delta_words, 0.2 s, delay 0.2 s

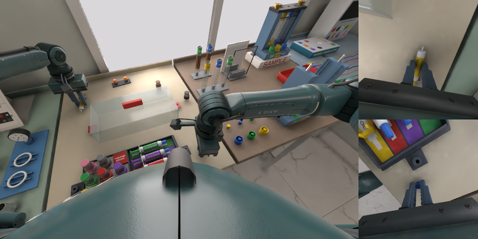R 73 443 217, 0 100 1, -9 -1 100, 11. L -420 443 438, -7 100 -4, -95 -8 -31, 16. Base. Head 0 52. Camera 1311, 0 79 62, 100 0 0

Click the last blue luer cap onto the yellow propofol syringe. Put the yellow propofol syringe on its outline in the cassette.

R close 11 L right 1 up 12 tipaway 0 close 16 B500500500 E500499
